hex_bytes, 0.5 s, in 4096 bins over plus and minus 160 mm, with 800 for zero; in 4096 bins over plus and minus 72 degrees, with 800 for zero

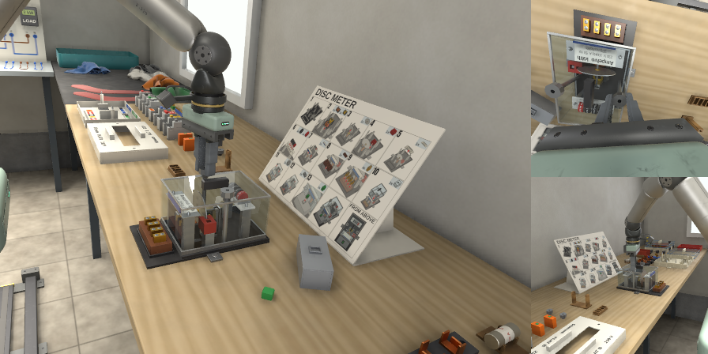R -95 291 730, 0 100 0, -69 0 72, 23. Base. Camera 414, 4 38 92, 99 -10 0

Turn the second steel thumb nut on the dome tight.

8008008008008007CEA75800800800
